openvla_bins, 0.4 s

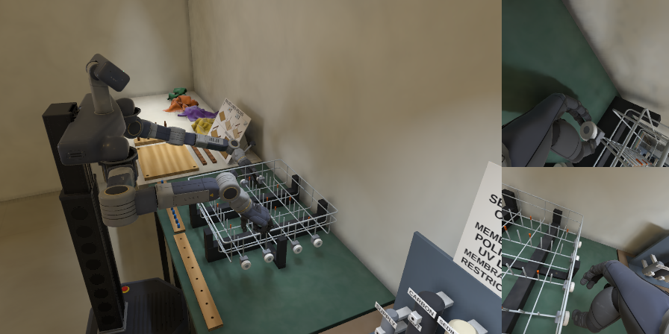R 11 210 1215, -14 76 63, 98 4 18, 46, tips 15 17 124, 24 77 126, 6 77 125, -10 40 66, -21 39 60. L 44 57 1815, 42 44 -80, -38 -71 -59, 29, tips 14 -24 124, 23 -68 125, 6 -68 125, -10 -43 56, -22 -42 51. Base. Camera 986, 0 -88 -48

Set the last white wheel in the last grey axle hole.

128 128 128 128 128 128 122 128 128 128 128 128 128 128 128 128 128 128 128 128 128 128 127 127 130 128 128 128 113 129 135 128 128 120 128 128 119 128 128 129 130 128 128 128 128 128 128
